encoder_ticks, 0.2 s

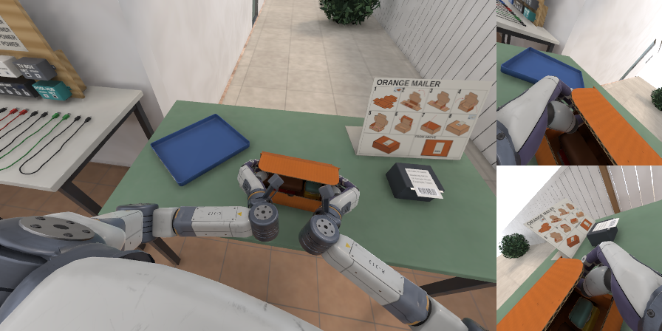R joints 31 25 -72 112 -38 -91 156, 553 -67 908, 85 37 -37, 43 -90 10, 0, tips 16 40 124, 21 54 126, 5 52 124, -12 49 121, -27 49 109. L joints 24 29 -66 116 -44 -104 157, 519 157 908, 92 -10 -37, -14 -99 -10, 6, tips 16 -37 124, 18 -60 127, 4 -56 126, -11 -50 120, -27 -52 109. Torso joints 703. Base. Head 24 51. Camera 120 30 1409, 58 25 -77, 40 -92 0
2406,2335,1227,3317,1611,1015,3820,0,16,40,124,21,54,126,5,52,124,-12,49,121,-27,49,109,2318,2374,1297,3373,1543,868,3832,6,16,-37,124,18,-60,127,4,-56,126,-11,-50,120,-27,-52,109,703,0,0,2048,2317,2623

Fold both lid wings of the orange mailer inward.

2407,2332,1226,3314,1618,1016,3814,0,16,57,116,20,35,119,5,49,123,-12,49,121,-27,49,109,2318,2373,1297,3371,1547,870,3829,22,16,-30,124,19,-68,125,4,-67,125,-11,-62,121,-28,-67,110,703,0,0,2048,2316,2623
